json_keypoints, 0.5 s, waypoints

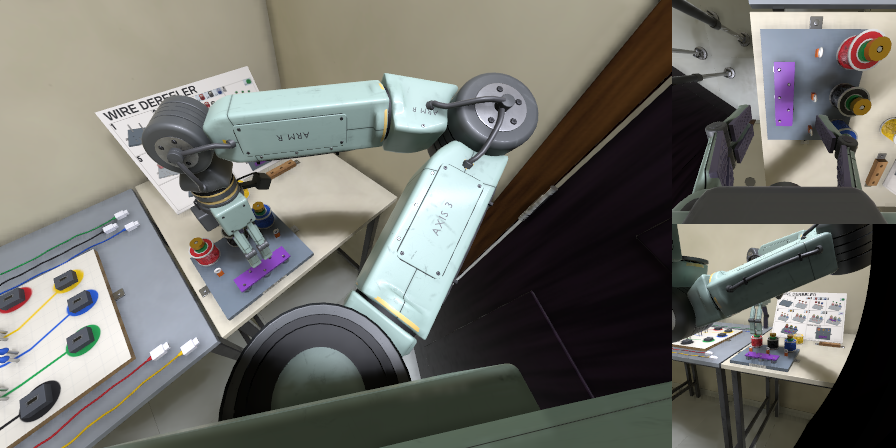R 506 125 930, 0 -1 -100, 84 55 0, 80. Base. Head -10 54. Camera 228 -12 1337, 58 -10 -81, -17 -99 0
{"arm": {"points": [506.3, 126.1, 1050.1, 464.3, 98.0, 930.3, 548.0, 152.8, 929.9]}, "base": [0.0, 0.0, 0.000], "head": [-0.166, 0.938]}

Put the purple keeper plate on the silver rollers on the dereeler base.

{"done": true}
